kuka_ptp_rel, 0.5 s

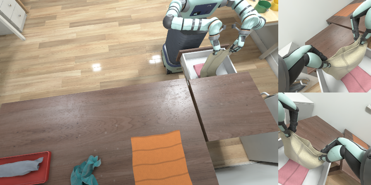R joints 109 58 -69 103 98 -85 103, 602 -59 959, -4 26 -96, 100 0 -4, 0, tips 12 31 106, 22 39 104, 4 42 106. L joints 88 44 -36 102 95 -116 107, 602 64 959, -4 -26 -97, -100 0 4, 0, tips 13 -32 106, 16 -45 106, 3 -42 107. Torso joints 120. Base. Camera 1172 -670 1756, -39 2 -92, 14 99 -4

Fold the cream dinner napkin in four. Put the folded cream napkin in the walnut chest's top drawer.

R: PTP_REL {A1 -1.76, A2 1.74, A3 -2.03, A4 6.96, A5 4.27, A6 -1.05, A7 5.48}
L: PTP_REL {A1 -3.39, A2 2.28, A3 -2.34, A4 7.09, A5 6.98, A6 -2.53, A7 8.42}
